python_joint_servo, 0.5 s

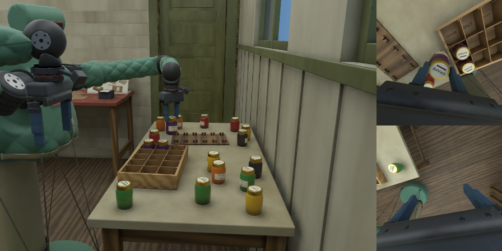R joints 44 106 -29 120 -73 97 -159, 485 -625 313, 0 0 -100, 0 -100 0, 110. L joints 97 45 -91 123 -84 91 39, 622 118 177, -1 0 -100, -63 -78 0, 46. Torso joints 604. Base. Camera 893 -1303 526, -13 96 -26, 99 14 0
right.servo_j([0.767, 1.845, -0.515, 2.086, -1.266, 1.701, -2.773])
right.gripper.move(0.110)
left.servo_j([1.686, 0.790, -1.587, 2.151, -1.468, 1.580, 0.678])
left.gripper.move(0.046)
torso.move(0.604)
base.move(0.000, 0.000, 0.000)

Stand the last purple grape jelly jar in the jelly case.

right.servo_j([0.769, 1.848, -0.516, 2.091, -1.264, 1.699, -2.770])
left.servo_j([1.683, 0.640, -1.587, 2.032, -1.477, 1.570, 0.710])
left.gripper.move(0.036)
torso.move(0.605)
